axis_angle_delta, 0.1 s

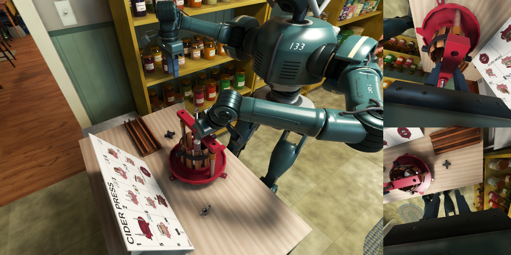R 401 -267 1093, -1 0 -100, -18 -98 0, 37. L 481 -17 976, -9 -49 -87, 98 -17 0, 30. Base. Camera 828 327 1438, -49 -57 -66, -74 67 -4

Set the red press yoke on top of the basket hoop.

right position: 0.0 0.0 0.0
left position: 0.0 0.0 -0.4; rotation: -0.99 0.12 0.02 0.4; gripper: 0.0
base: 0.0 0.0 0.0
